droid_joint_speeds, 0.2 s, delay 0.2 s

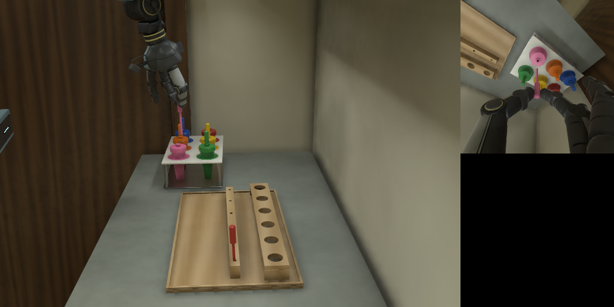R joints 21 18 38 121 -19 28 -82, 653 132 260, 29 10 -95, -35 94 0, 8, tips 0 -17 176, 30 95 176, 0 14 178, -30 96 176. Torso joints 568. Camera 508 -1234 570, 20 92 -33, 98 -22 -2

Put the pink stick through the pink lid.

[-0.05, 0.03, -0.06, 0.08, -0.07, -0.11, 0.06, 1.00, 0.000, 0.000, 0.000, 0.000, 0.000, 0.000, 0.000, 0.000, 0.000, 0.000, 0.000, 0.000, 0.000]
